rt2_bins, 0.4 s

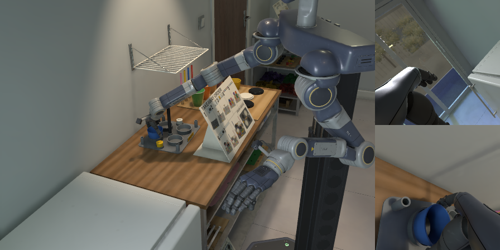R 560 -521 55, -21 -14 -97, 42 -90 4, 96, tips 15 -11 123, 24 104 125, 6 105 126, -10 41 63, -22 40 57. L 361 388 286, 43 25 -87, -75 -43 -50, 96, tips 15 12 123, 21 -106 124, 4 -106 125, -13 -107 122, -28 -104 102. Base. Camera 593 1179 1009, -10 -87 -48, -99 15 -5

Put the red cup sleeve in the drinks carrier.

0 130 129 137 128 128 128 0 128 128 128 128 128 128 128 128 128 128 127 129 128 128 128 128 128 128 128 128 128 0 128 128 128 128 128 128 128 128 128 128 128 128 128 128 128 128 128 128
